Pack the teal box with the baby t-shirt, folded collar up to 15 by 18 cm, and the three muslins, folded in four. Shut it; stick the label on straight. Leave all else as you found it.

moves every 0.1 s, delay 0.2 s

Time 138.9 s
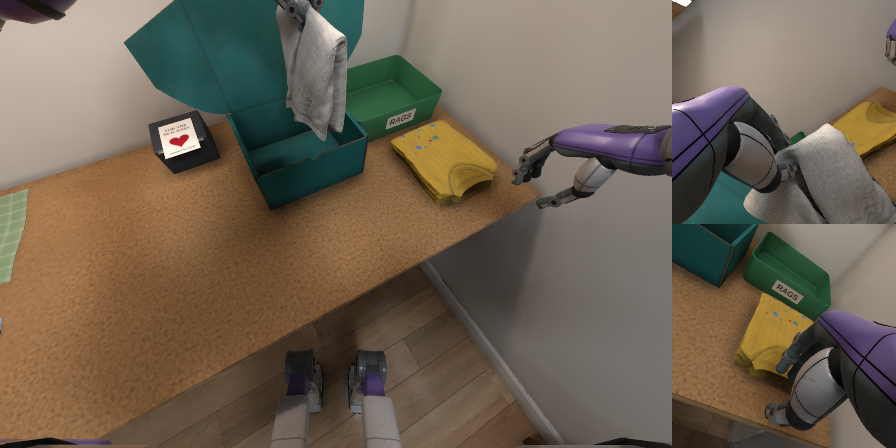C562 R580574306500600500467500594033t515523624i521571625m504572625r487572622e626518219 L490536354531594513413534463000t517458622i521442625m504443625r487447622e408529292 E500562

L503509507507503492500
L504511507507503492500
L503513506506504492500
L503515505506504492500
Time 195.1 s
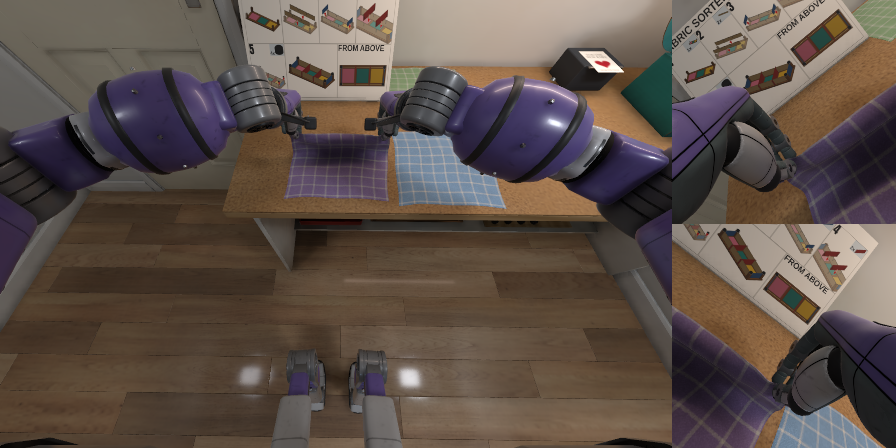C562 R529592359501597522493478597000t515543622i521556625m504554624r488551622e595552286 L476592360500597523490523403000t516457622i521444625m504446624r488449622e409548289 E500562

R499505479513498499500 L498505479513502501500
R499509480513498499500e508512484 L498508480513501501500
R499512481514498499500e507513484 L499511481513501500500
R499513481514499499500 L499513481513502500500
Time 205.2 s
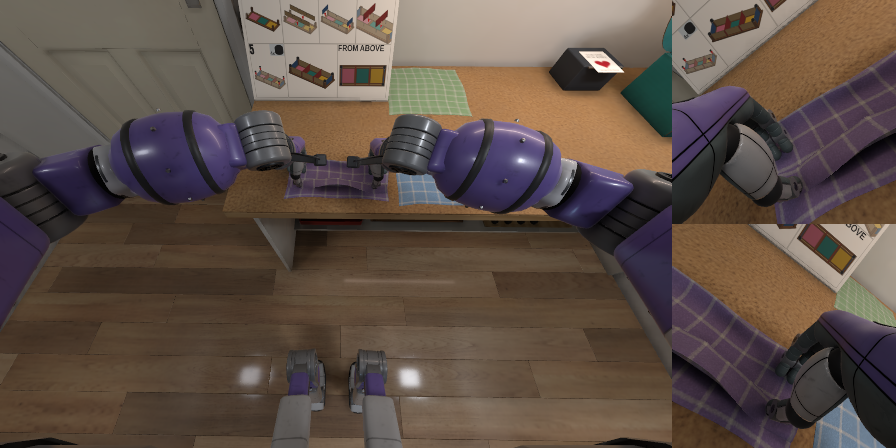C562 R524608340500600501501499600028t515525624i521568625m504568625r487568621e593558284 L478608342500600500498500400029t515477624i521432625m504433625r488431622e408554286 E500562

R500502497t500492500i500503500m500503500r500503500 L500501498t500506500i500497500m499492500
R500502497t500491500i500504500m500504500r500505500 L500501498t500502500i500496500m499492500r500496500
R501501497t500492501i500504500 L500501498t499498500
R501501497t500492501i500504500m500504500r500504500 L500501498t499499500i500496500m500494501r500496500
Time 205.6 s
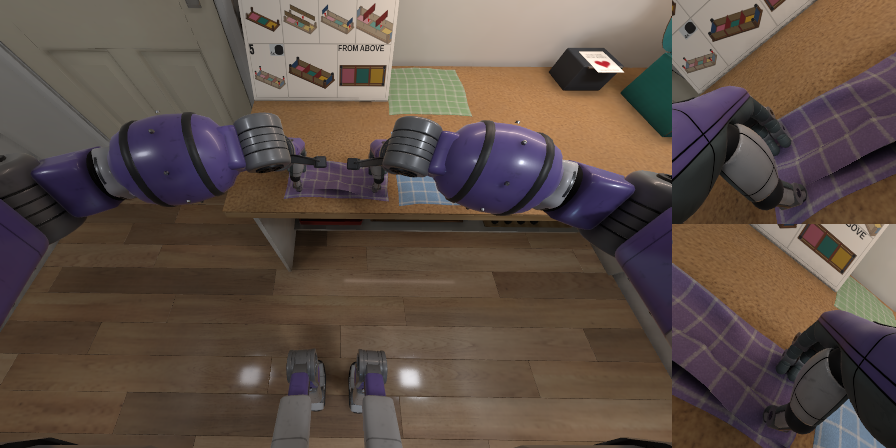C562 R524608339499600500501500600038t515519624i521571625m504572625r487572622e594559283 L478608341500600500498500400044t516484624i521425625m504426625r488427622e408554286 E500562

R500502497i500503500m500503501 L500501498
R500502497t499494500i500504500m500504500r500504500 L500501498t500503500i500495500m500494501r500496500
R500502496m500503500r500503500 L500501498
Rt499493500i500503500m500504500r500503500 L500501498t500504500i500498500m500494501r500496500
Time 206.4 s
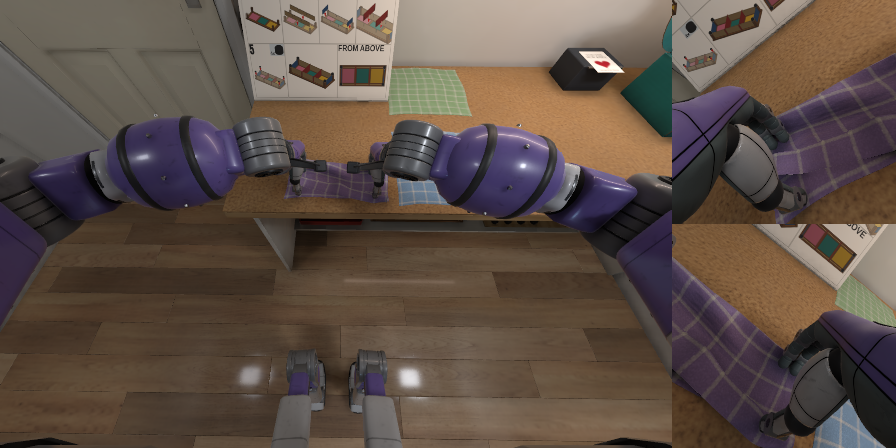C562 R524608337499600500501500600055t515510625i521580625m504580625r487581622e594559283 L478608339500600500498500400055t515487624i521418625m504417625r488419622e407555285 E500562

R500502497t499492499i500503500m500506500r500503500 L499501498t500503500i500498500m500495501r500497500
R500501497 L500501498
Rt501496500m500504501 Lm500498501
Rt501504501i500497500m500499501r500496500
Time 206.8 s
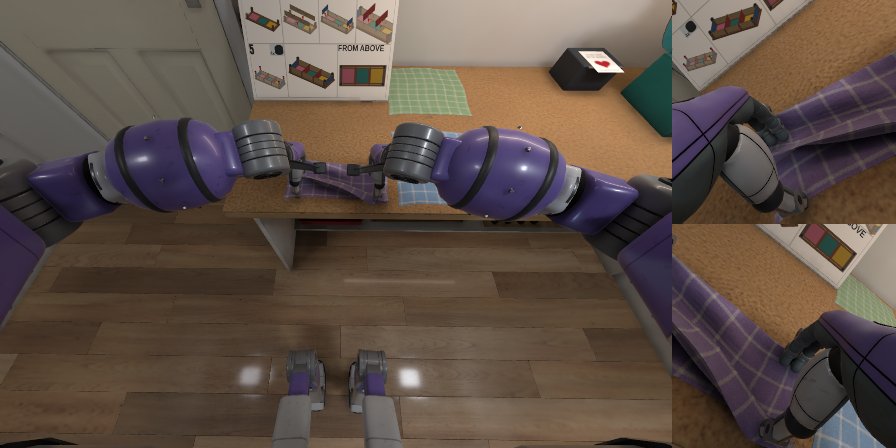C562 R524608336500600500501500600063t514506624i521584625m504585625r487585622e594559282 L478608338500600500498500400061t515490624i521416625m504412625r488415622e407555285 E500562

Rt501512501i500494500m500496500r500494500 L500501500m499500500
Rt501517500i500492500m500495500
Rt501515499i500493499m500494499r500496500 Lm499501500
Rt500510500m500495500r500495500 Lm500502501
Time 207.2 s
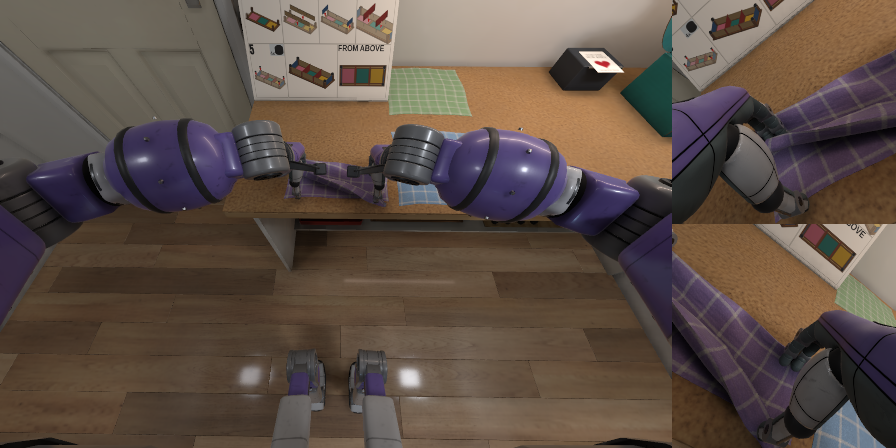C562 R524608336500600501501499600062t515507624i521582625m504586625r487582622e595559282 L478608337500600500498500400063t515491624i521415625m504411625r488414622e407555285 E500562

Rt500505500i500496500m500494500r500493500
Rt500502500r500494500 Lm500503501
Rm500496500r500495500
Ri500498500m500497500r500496500 Lm499504500
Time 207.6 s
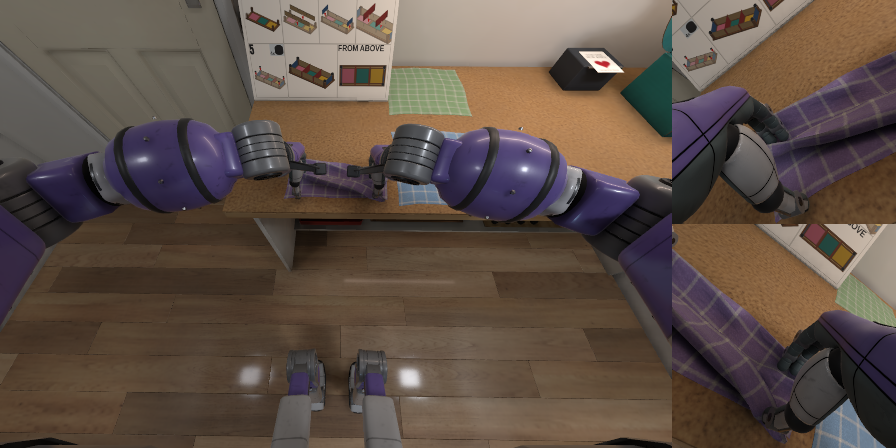C562 R524608336500600500501500600044t515518624i521575625m504579625r487576622e595559282 L478608337500600500498500400063t515492624i521415625m504412626r488414622e407555285 E500562

Rt500501500r500497500
Rr500498500 Lm500504499
Rm500498500r500498500
hold
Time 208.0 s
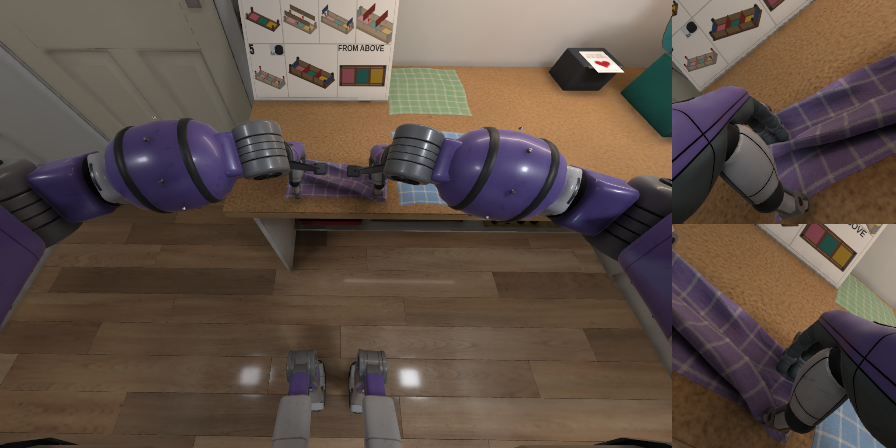C562 R524608336500600500501500600041t515518624i521572625m504575625r487569622e595559282 L478608338500600500498500400062t515492624i521415625m503414626r488414622e407555285 E500562

hold
R501495500t500501500 L500495500i500501500r500503500
R501489501i500502500m500501500r500503500e502491504 L499488500t501495500i500503500r500507500
R501482501500498500500t500497500i500506500m500505500r500509500e503488504 L498482501500502500500t500498500m500502500r500502500e495488502
R501481501500495500500t500498500i500505500m500504500r500509500 L497481501500505500500t500495500i500505500m500505500r500505500e492487500
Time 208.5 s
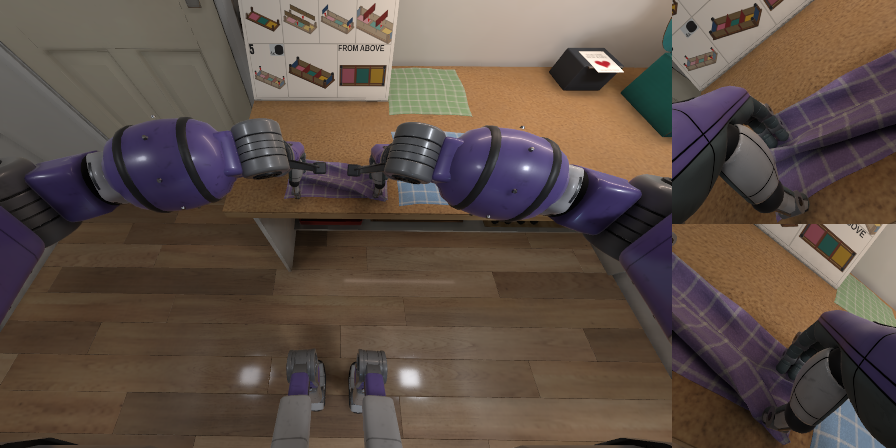C562 R524607335500600500501500600039t515518624i521572625m504573625r487568622e595559282 L478607337500600500498500400060t515491624i521416625m504416625r488416622e407555285 E500562

R503482501500491500500 L496482501500509500500t500496500i500505500e489486497
R506482502500487500500t500503500i500498500m500497500r500499500 L494483501500513500500t500496500i500505500m500505500r500505500
R509483502500485500500t500505500i500498500m500499500r500498500 L491484502500515500500t500496500i500505500m500505500r500504500
R512486502500485500500t500502500m500499500 L489485503500515500500t500496500
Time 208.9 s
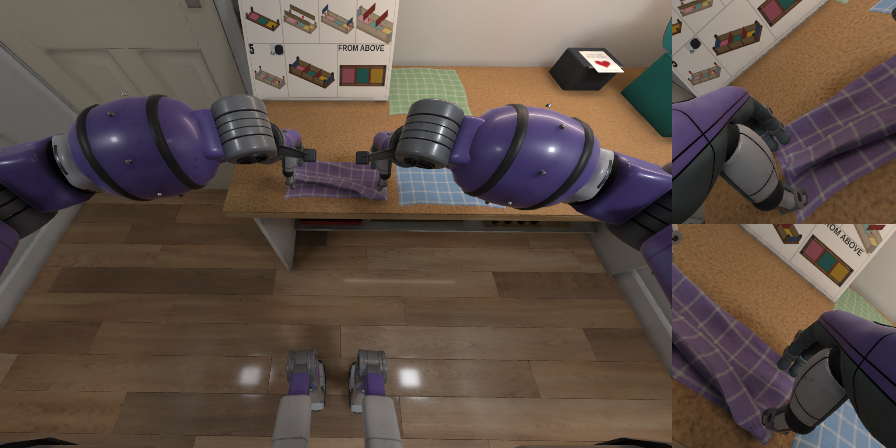C562 R525599336500600500492500600045t515517624i521577625m504577625r487577622e597554283 L477599338500600500489500401050t515486624i521421625m504421625r488422622e404550285 E500562

R514486504500485500500t500503500i500499500 L487486504500514500500t500499500i500501500m500499500
R516488504500485500500t500499500m500499500 L485488504500514500500t500495499i500503500m500501500
R519490504500485500500 L483490505500515500500t500498500i500501500
R520492504500486500500 L483492506500514500500t500497500i500502500
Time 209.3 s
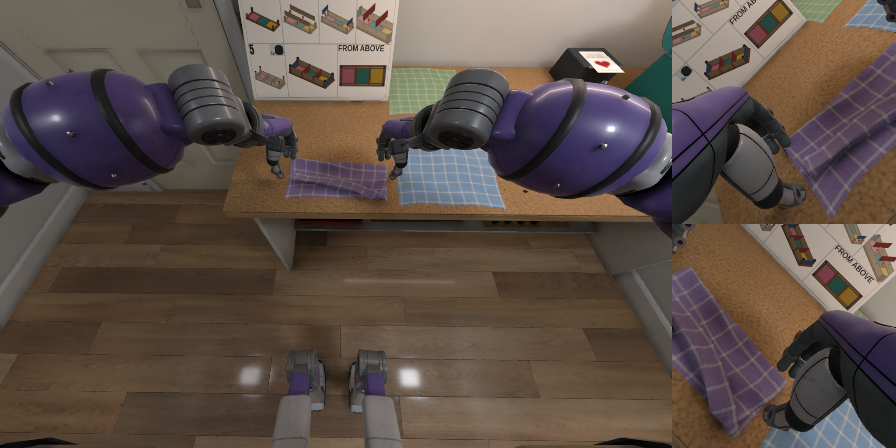C562 R530593337500600500470500595040t515520624i521575625m504576625r487575622e604548279 L472593339500600500468500405043t515483624i521425625m504424625r488425622e398544281 E500562

R517494504500489500500 L486495504500511499500t500501500i500499500
R512497503500493500500 L490497503500508499500
R506499502 L494499502500504500500t500501500
R502500501500499500500
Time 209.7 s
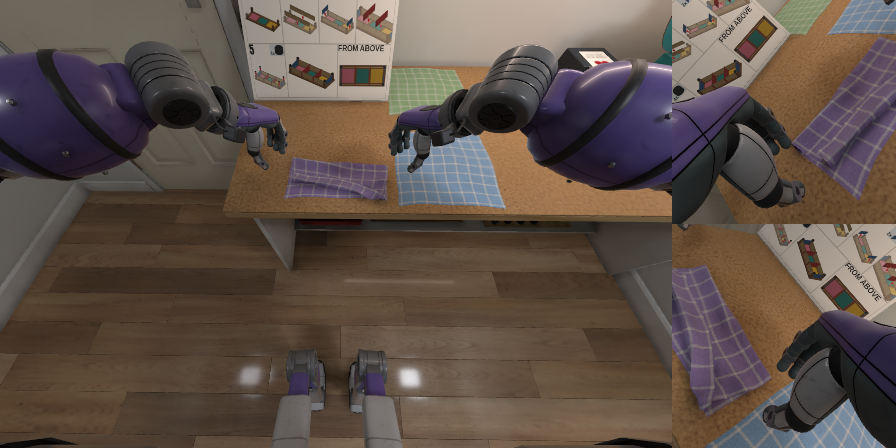C562 R537590339500600500453500588040t515519624i521574625m504575625r487575622e610544274 L465590341500600500451500413039t515480624i521426625m504425625r488425622e392540276 E500562

R500500500
L500500500
R499500499t500502500i500498500m500498500r500497500 L501500500t500497500i500502500m500502500r500503500
R496501496500504500500i500499500m500500501 L504502500500498500500i500501500m500501500
R491502493500508500500t500507499i500497500m500499500 L509504500500495500500t500493499i500504500m500502500
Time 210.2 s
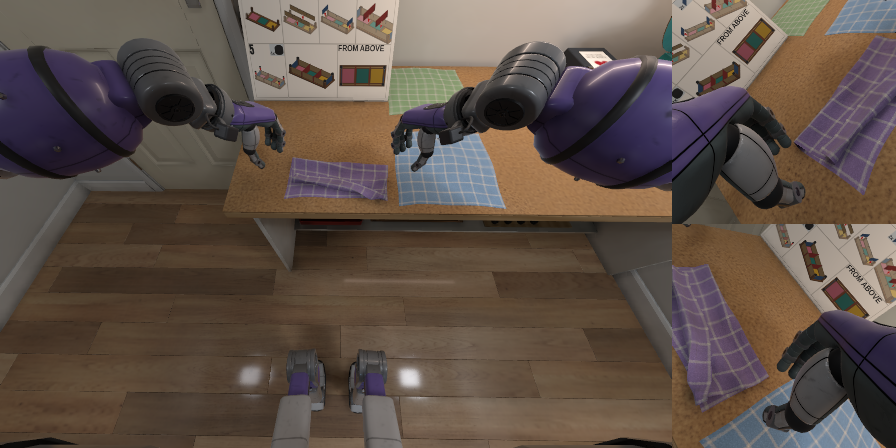C562 R538590339500600500451500587040t515519624i521574625m504575625r487575622e611543273 L465590341500600500449500414040t515481624i521426625m504426625r488425622e391540275 E500562

R487503490500511500500t499500500i500501500m500501500 L513507500500493500500t499500500i500501500m500499500
R485505489500514500500t500504500i500498500m500498500e493506508 L515509500501491500500t500495500i500503500m500502500
R485508489501515500500t500499500i500499500 L515511500501491500500t500502500i500500501
R486509490501515500500t500503500m500499500 L514512500501491499500t500497500i500502500m500501500e511508509
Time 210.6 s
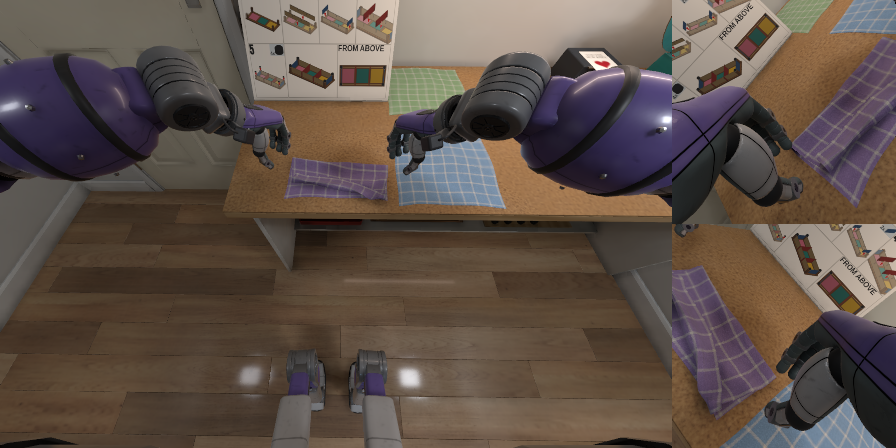C562 R535591336500600500463500593035t515523624i521573625m504574625r487572622e609545274 L469592341500600500456500410034t515477624i521429625m504427625r488428622e394541277 E500562

R487512491500515500500t500498500m500498500 L512513500501491499500t500502501i500499500e511508508
R487513492501515500500m500499500 L511514500501491500500t500502500
R488514493501515500500 L509515500501492500500t500502500
R489515495501515500500 L507514500501493500500m500501500
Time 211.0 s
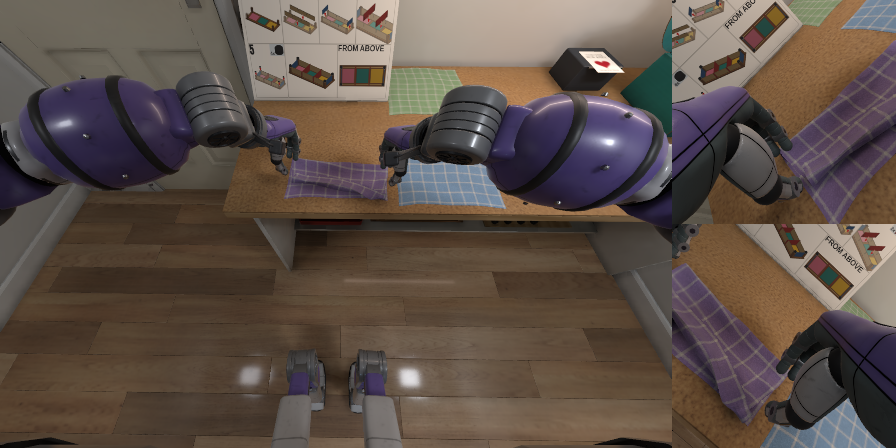C562 R529595332500600501484499599033t515524624i521571625m504572625r487572622e604549278 L474597341501600502468502405032t515476624i521429626m504428625r488428622e398545281 E500562

R490519496500512500500 L506516500
R491522497500507500500 L505517500
R494520498500503500500 L504515500
R496517498 L502511500
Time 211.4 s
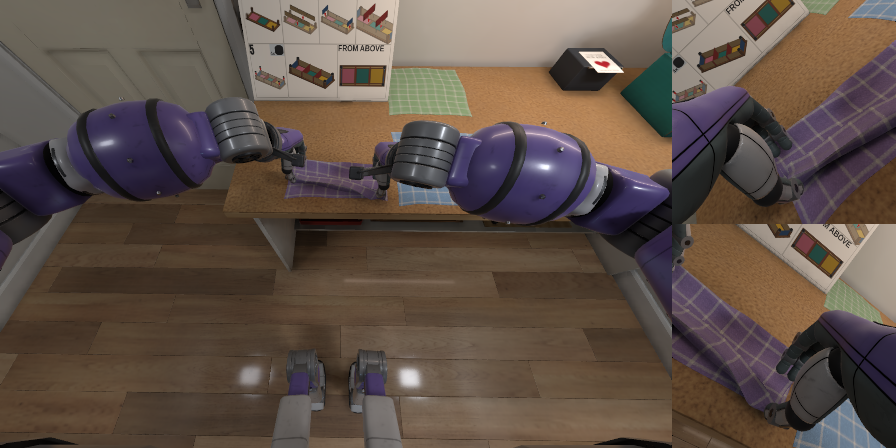C562 R524602330500600502503498600034t515522624i521571625m504572625r487572622e597556282 L477604341501600503476503403034t515477624i521428626m504429625r488428622e402550283 E500562

R498509499
R499503500 L500502500
hold
hold
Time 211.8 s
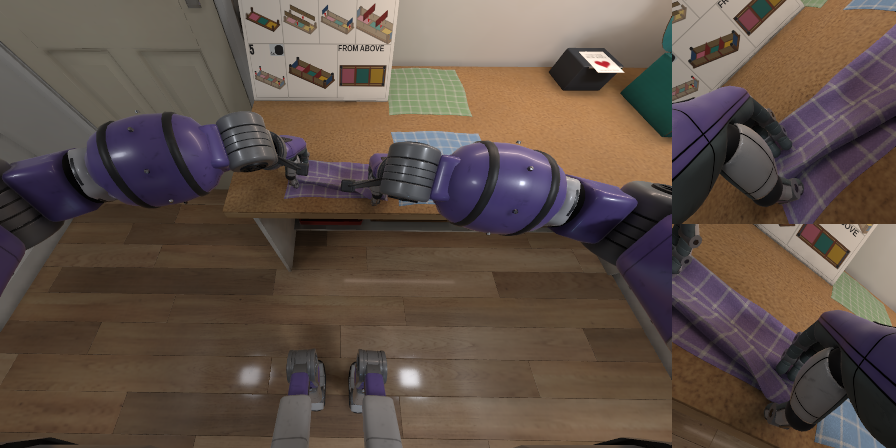C562 R523608329500600502505498600034t515522624i521571625m504572625r487572622e595560281 L478607341501600503476503403033t515477624i521428626m504429625r488428622e404553283 E500562

hold
R500500500t500502500i500498500m500498500r500498500 Lt500498500i500502500m500502500r500502500
Rt500503500i500499500m500499500r500495500 L500500499t500496499i500503499m500501500
R500500499t501507499i500497500m500498500r500495500 Lt500498500i500503500m500501500r500502500
R500500498t500503500i500497500m500497500r500498500 L499500498r500503500
Rt500502500i500499500m500498500r500497500 Lt500495500i500503500m500501500r500504500
R500501499t499499501i500499500m500498500r500499500e501497502 L500500498t500497500i500503500m500504500
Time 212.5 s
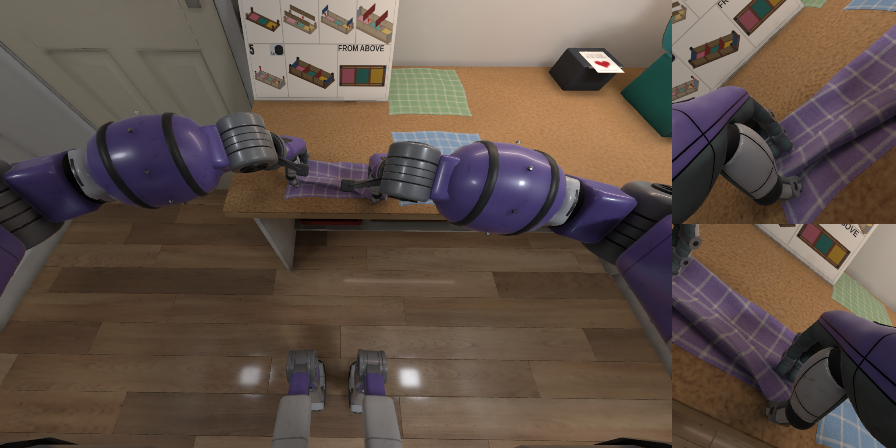C562 R522608329500600502505498600030t515525624i521570625m504570625r487568622e594561281 L478608341501600503476503403029t515475624i521431625m504430625r488430622e404553283 E500562

R500501499t500503500i500496500m500495500r500497500 L500500498m500501500r500504500
R500500498 Li500502500m500501500r500502500
Rt500505500i500496500m500495500r500496500 L499500499t500497500i500505500m500504500r500504500
R500500498t499500500i500501500m499500500r500496500 Li500504500
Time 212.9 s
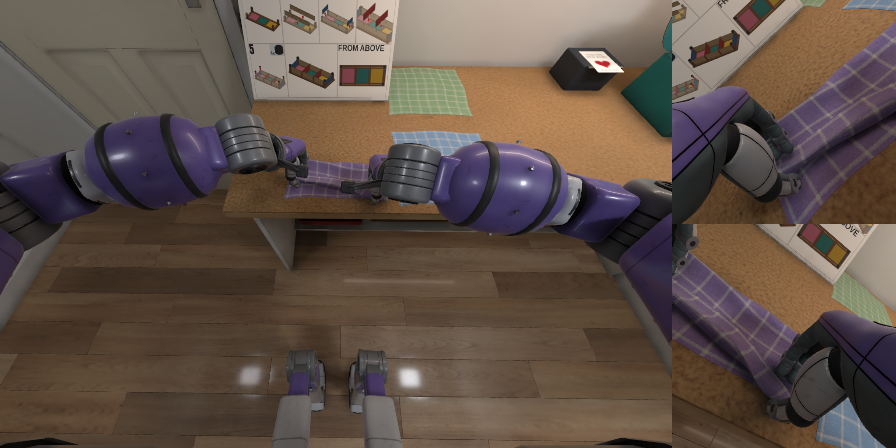C562 R522608328500600503505497600025t515527624i521567625m504567625r487566622e595560281 L478607340500600503476503403023t515472624i521434625m504433625r488434622e403553282 E500562

Rt500505499i500498500m500499500r500495500 L500500498t500496500i500505500m500504500r500504500
R500500499t501510497i500494499m500497499r500496500 L500500498t500497500m500504500
R500500499t501513496i500492498m500495498 L500500498t500497500i500504500m500504500r500504500
R500500498t501510497i500494498 L499500498t500497500m500504500
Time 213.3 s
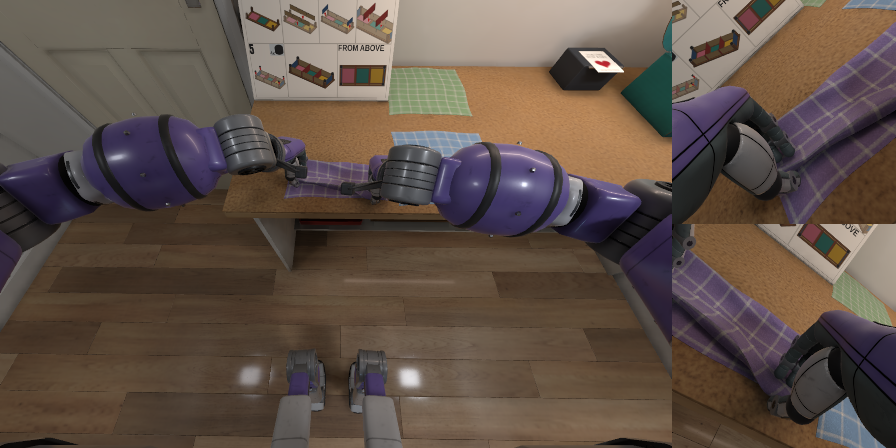C562 R522608328500600503505497600018t515531624i521564625m504563625r487561622e595560281 L478607340501600503476503403016t515469624i521439625m504437625r488438622e403553282 E500562

Ri500496499m500497499r500499500 Lt500498500i500501500m500501500
R500500499r500499500 Lt500496499i500503499m500501500r500505500
Rt500503499r500498500 Lt501491497i500506498m500502499r500505500
Ri500498499m500498500 Lt501487496i500508497m500504499
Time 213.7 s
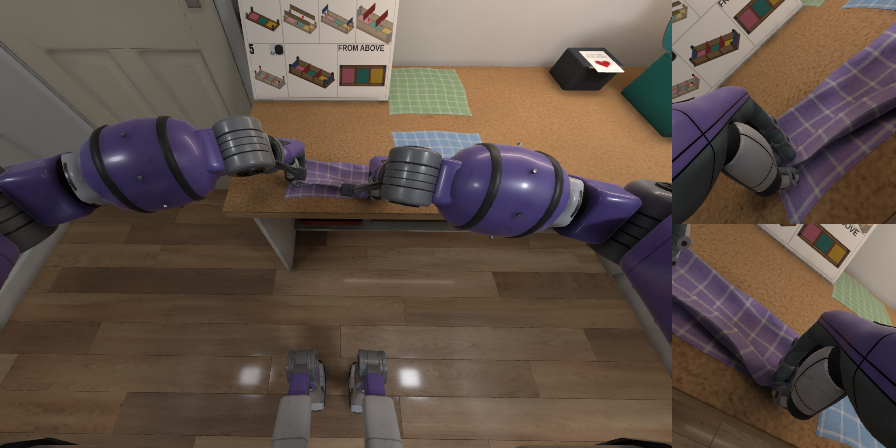C562 R522607327500600503505497600000t516542621i521557623m504559624r487558622e595560281 L477607339500600503476503403009t515465624i521442625m504441625r488442622e402553282 E500562

Rt500504499i500497499r500498500 Lt501490497m500503499
hold
Rm500498500 Lt500492497i499506498m500501499r500501500
Rt500504499r500499500 Li499507498
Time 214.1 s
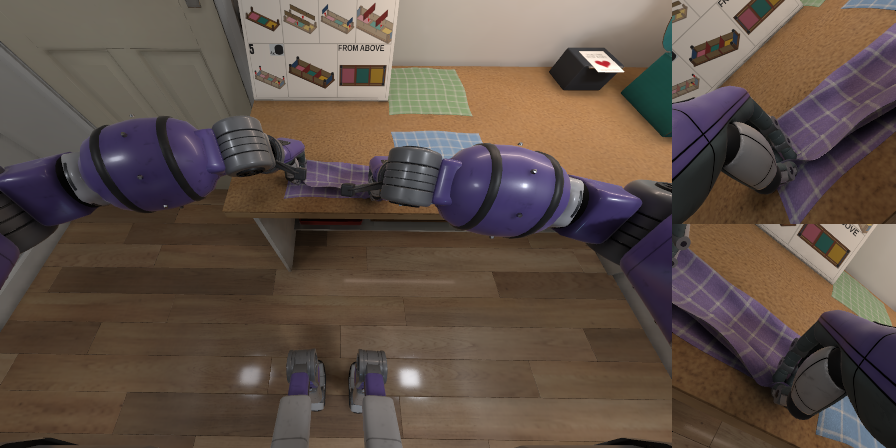C562 R522607327500600503505497600000t516542621i521556623m504557624r487556622e595560281 L477607339501600503476503403000t516459622i521446624m504444624r488447622e402553282 E500562

Ri499496499 Lm500501500r500501500
Rt500505499
Ri500495499m500498499r500499500 Lm500501500r500501500
Lt501492497
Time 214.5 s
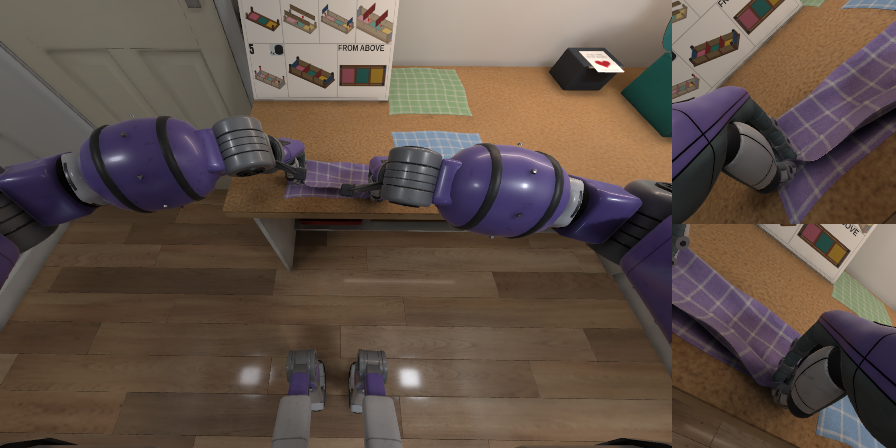C562 R522608327500600502505498600000t516543622i520557624m504557624r487555622e595560281 L477607339501600503476503403000t515459622i521446625m504445624r488448622e402553282 E500562

Rt500506498i500494498m501497499r500499500 Lm500501500
R500499500r500499500
R500494502 L500495500
R500487504m500497499r500499500 L499489501i500508497e498491503
R501481507 L498484504
R501477510 L498482506
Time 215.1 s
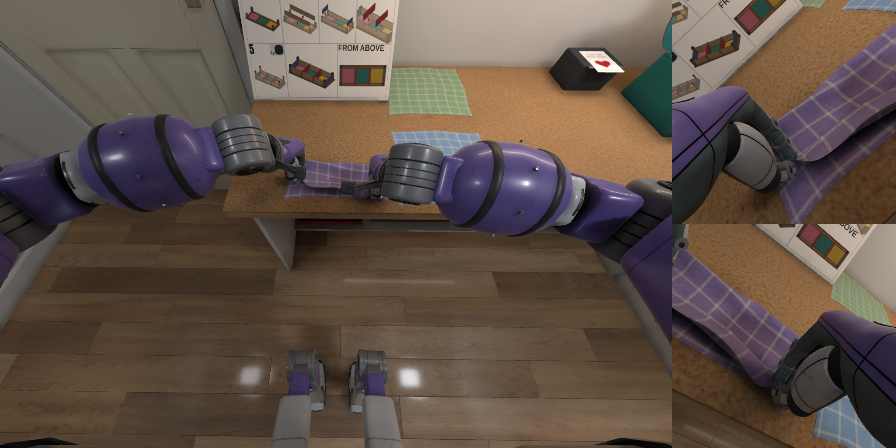C562 R523606328500600502505498600000t516543622i521557624m505556624r487553622e595559281 L477606339501600503476503403000t515459622i521446625m504446624r488449622e402553282 E500562

R501478513 L498482507500499500500
R501482516500499500500 L498484509500498500500
R501483518 L498485512500497500500
R501484521500499500500 L498487514500496500500
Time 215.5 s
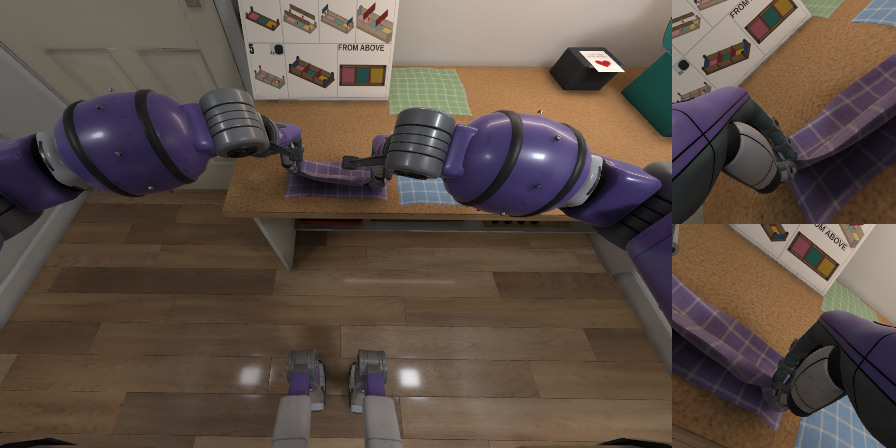C562 R523597332500600502505498600000t516543622i521557624m504556625r487553622e595556284 L476598342501600503477503403000t516459622i522446625m504446624r488449622e402548283 E500562

R501486523500499500500e497487508 L499488517500496500500
R502489524501498500500 L499490518500496500500
R501492521 L499493516500497500500
R500495515 L499495512500498500500
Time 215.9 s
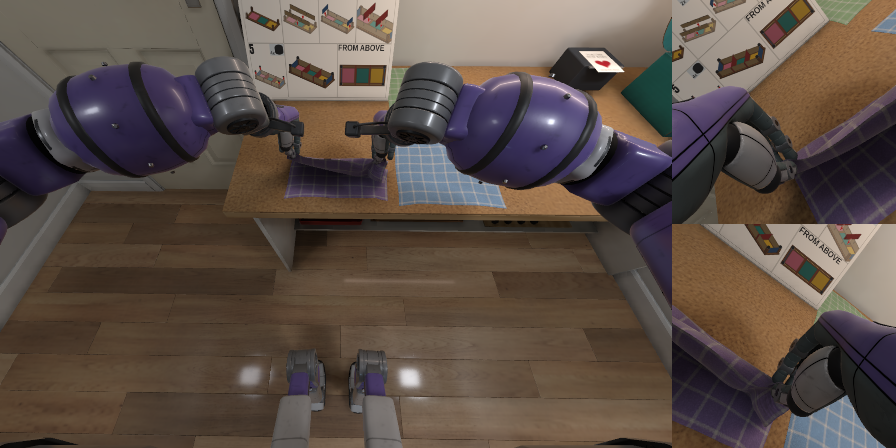C562 R523591341500600502503498600000t516543622i521557624m504556625r487553622e593552287 L476593348500600503482503402000t516459622i522446625m504446624r488449622e404546286 E500562

R500497508
R501499503500500500500 L500499502
hold
hold
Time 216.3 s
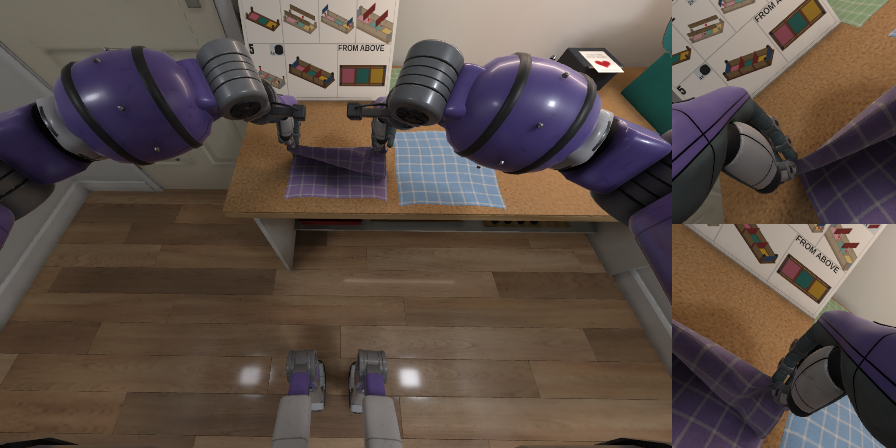C562 R523589347500600503501497600000t516543622i521557624m504556625r487553622e592550289 L476591352501600503485503401000t516459622i522446625m504445624r488449622e406545288 E500562

R500500500
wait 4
R500500501 L500500501
R500501507 L499500506500499500500
R500501514500499500500 L499501512500498500500
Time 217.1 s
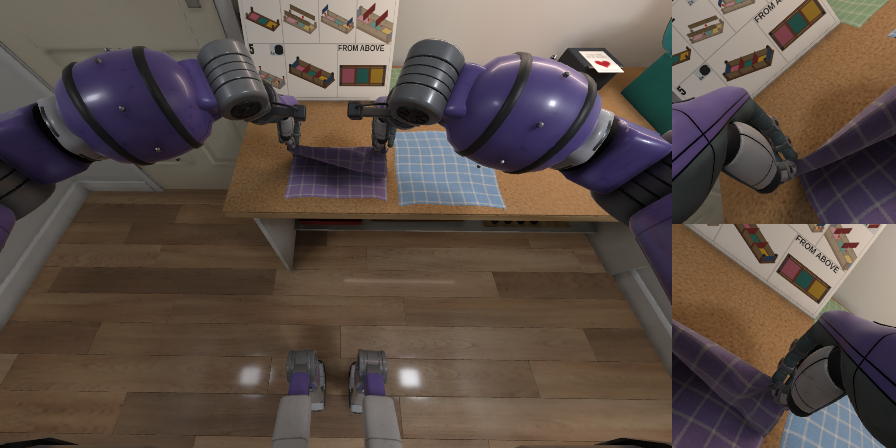C562 R524589347500600503501497600000t516543622i521557624m504556625r487553622e592550289 L476591352500600503484503401000t516459622i522446625m504445624r488449622e406545288 E500562

R501502521499498500500 L499502517499497500500
R501504526499498500500 L498503520499496500500
R501506526500498500500 L498504521500496500500e511498508
R501507526500498500500 L498505521500496500500
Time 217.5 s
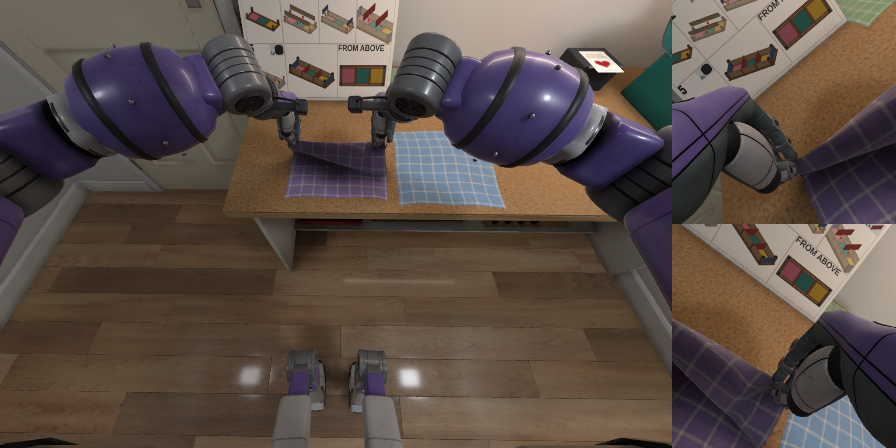C562 R524589352500600502500498600000t516543622i521557624m504556625r487553622e590549290 L475592357500600502487502401000t516459622i522446625m504445624r488449622e408545290 E500562

R501508525500498500500 L499506520500497500500
R501509524 L499508519500498500500
R501511523 L499510518
R501513523 L498513517
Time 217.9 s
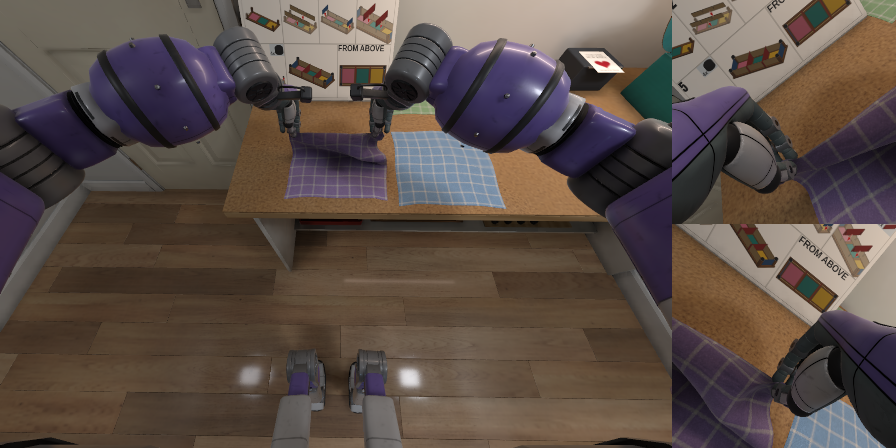C562 R524593363500600501497499600000t516543622i521556624m504556625r487553622e586550293 L475594365500600501492501400000t516459622i522446625m504445624r488449622e413545293 E500562

R501516521e488501506 L498515516
R501518521 L499517515
R502518520 L499517514
R502519519 L499516514
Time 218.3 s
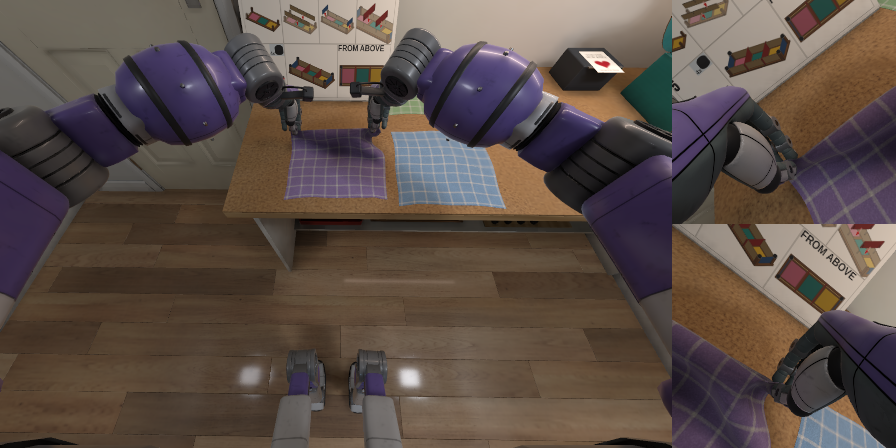C562 R524598373500600501497499600000t516543622i521556624m504555624r487553622e580551295 L474599373501600501493501400000t516459622i522446625m504445624r488449622e418547295 E500562

R501515514 L498512511
R501511510 L499509508
R501506506t500503499i500497499m500499500r500502500 L499504505t500495498i499504498m500499500r500498500
R501502504500499500500t499495501i500501500m500504500r500506500 L500503503t500502501i499498500m500497501r500494500
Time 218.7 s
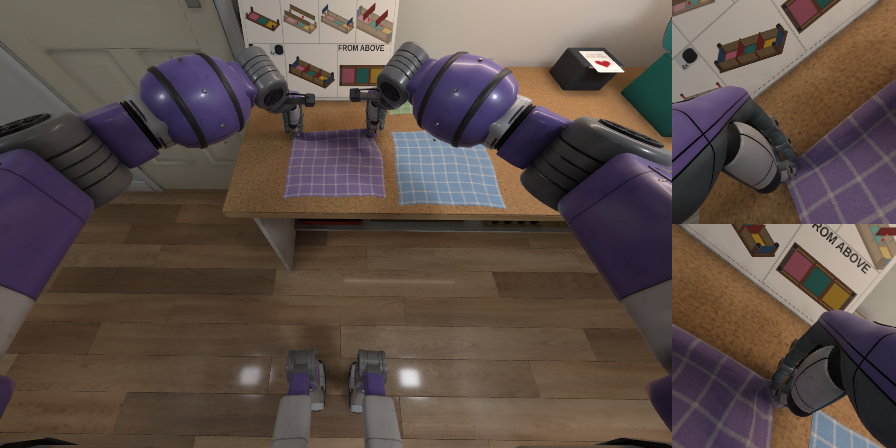C562 R524605380500600501497499600000t516543622i521556624m504555624r487553622e574552297 L474606378501600501493501400000t516459622i522446625m504445624r488449622e422550296 E500562

R501500504t499489502i500506501m500507501r500509500 L500502503t499509502i499493500m500493501r500491499
R500500504i500505501m500506501 L500501503i499494501m500495501r500492500
R499500503t499490502i500507501m500507501r500508500 L501499503500500500500t500511502i500491501m500493501r500491500
R500500503t500496500i500503500m500503500r500503500 L500499503t500504500i500497500m500498500r500496500
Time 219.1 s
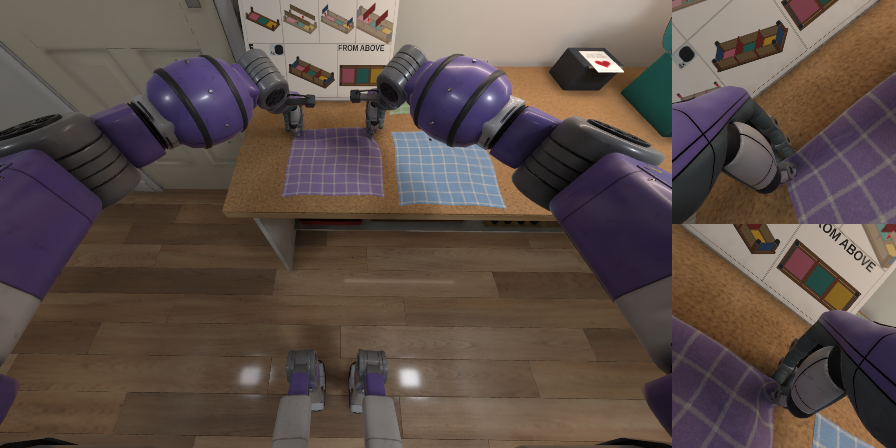C562 R525607382500600501496499600005t516538623i521558624m504558624r487558622e572552298 L474607380500600501493501400003t515461623i521443625m504442625r488443621e424550297 E500562

R500499503t500494500i500506500m500506500r500506500 L500499503t500507500i500494500m500494500r500493500
R499499503t500498500i500502500m500502500r500502500 L501500503t500501500i500499500m500499500r500499500
R499500503t500495500i500505500m500505500r500505500 L501500503t500506500i500494500m500494500r500495500
R500500502t500496500 L500500503r500496500
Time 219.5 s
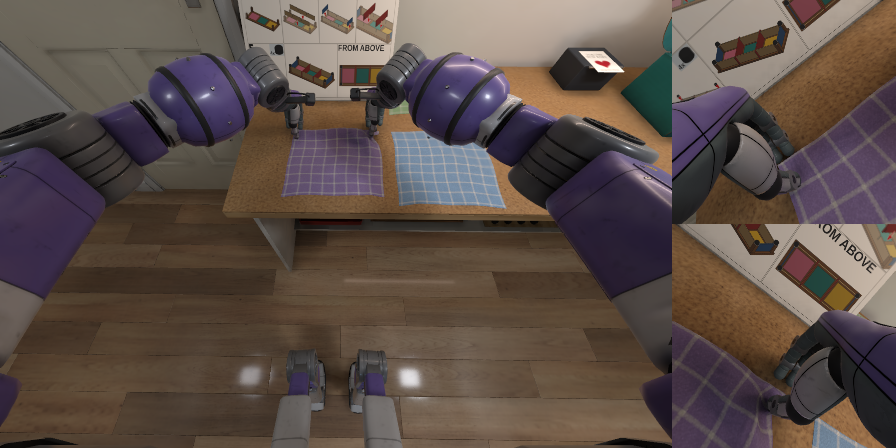C562 R525607384500600501496499600020t515529624i521565625m504565625r487565622e571552298 L474607381500600501493501400019t515471624i521436625m504436625r488435621e425550297 E500562

R500500501
hold
hold
hold
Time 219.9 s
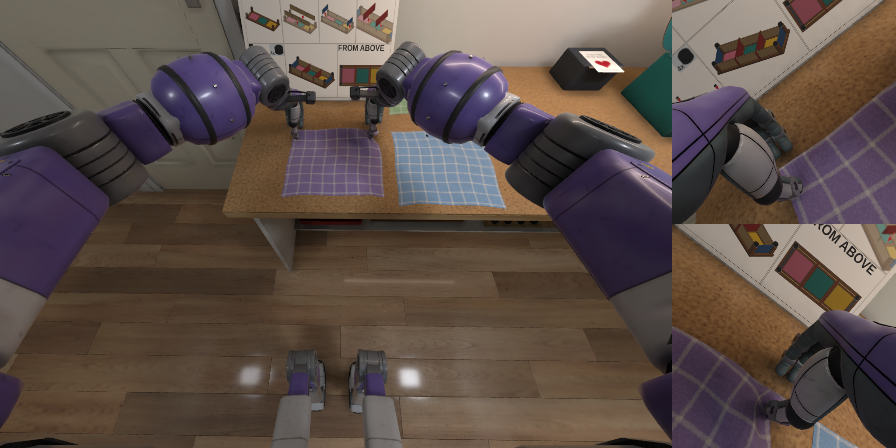C562 R525607385500600501496499600030t515524624i521569625m504569625r487570622e570552299 L474607382500600501493501400030t515476624i521430625m504431625r488430621e426550298 E500562

R500491500 L500492500
R500483499 L500484499e496489502
R501479495 L500479497
R501480489 L501480492
R503483479 L502483482
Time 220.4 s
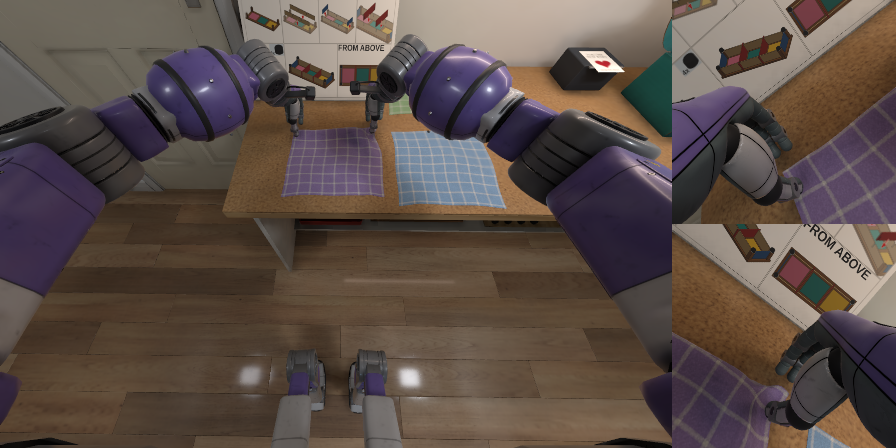C562 R525603385500600501496499600030t515524624i521569625m504570625r487570622e571551299 L474604382500600501493501400031t515476624i521430625m504430625r488429621e425548298 E500562

R503488469 L502488473
R504494466500501500500e526500489 L501493470500499500500
R503498467500502500500e523500489 L502497470500498500500
R502502468499503500500 L502501471499497500500
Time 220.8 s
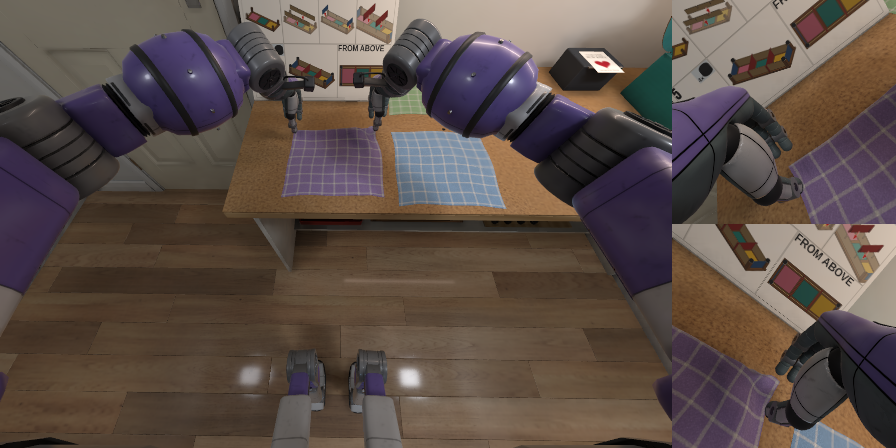C562 R526596376500600502496498600030t515524624i521569625m504570625r487570622e579550296 L475597375500600502493502400031t515476624i521430625m504430625r488429621e419546296 E500562

R502504469499503500500 L502503472499497500500
R502505475499503500500 L501504478
R501505482 L501505484500498500500e494500496
R500503491 L501503492
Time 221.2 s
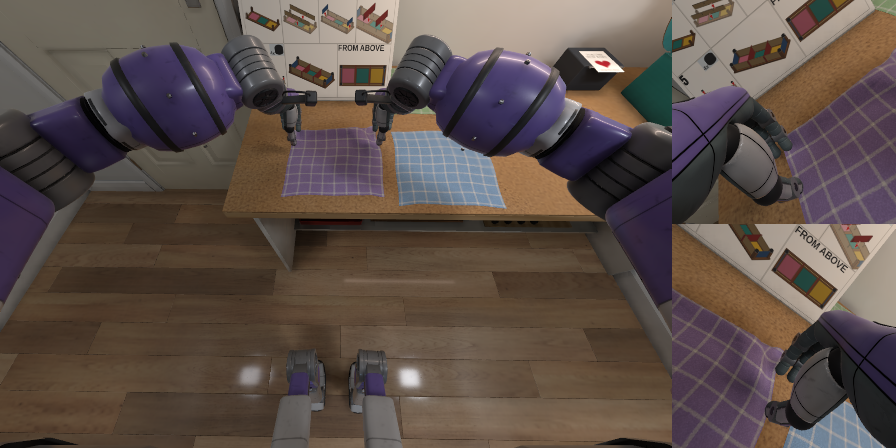C562 R527596363500600502500498600030t515524624i521569625m504570625r487570622e588551291 L475596363500600502497502400031t515476624i521430625m504430625r488429621e413547292 E500562

hold
hold
hold
R496515504 L499514504
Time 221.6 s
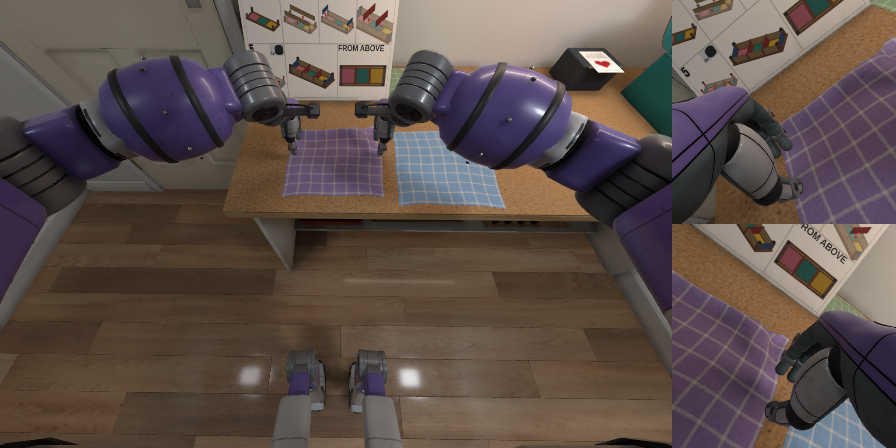C562 R527597358500600501501499600030t515524624i521569625m504570625r487570622e590552289 L476597359500600502499502400031t515476624i521430625m504430625r488429621e411547291 E500562

R493528508 L498527508
R494526506 L498526506
R497514502 L500515502
R499509499 L500509500
